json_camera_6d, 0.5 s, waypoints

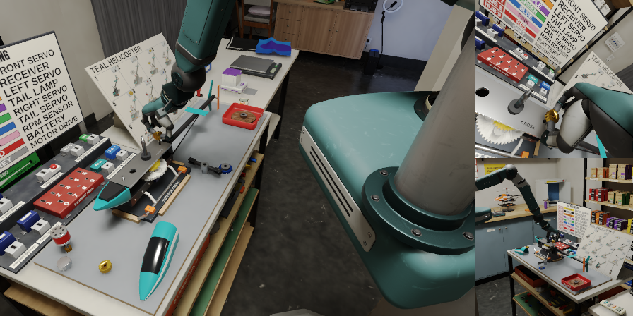R -216 -58 784, -4 78 63, -82 -39 43, 11, tips 17 28 107, 18 64 108, 6 45 63. Base. Camera 604, 5 -78 -63
{"arm": {"position": [-0.216, -0.058, 0.784], "rotation": [-0.577, 0.493, -0.652, -0.816, -0.390, 0.427], "gripper": 0.011, "thumb": [0.017, 0.028, 0.107], "index": [0.018, 0.064, 0.108], "middle": [0.006, 0.045, 0.063]}, "base": [0.000, 0.000, 0.000]}

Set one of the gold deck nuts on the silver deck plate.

{"arm": {"position": [-0.216, -0.052, 0.790], "rotation": [-0.577, 0.494, -0.650, -0.815, -0.390, 0.427], "gripper": 0.000, "thumb": [0.017, 0.032, 0.105], "index": [0.019, 0.057, 0.105], "middle": [0.006, 0.045, 0.063]}, "base": [0.000, 0.000, 0.000]}
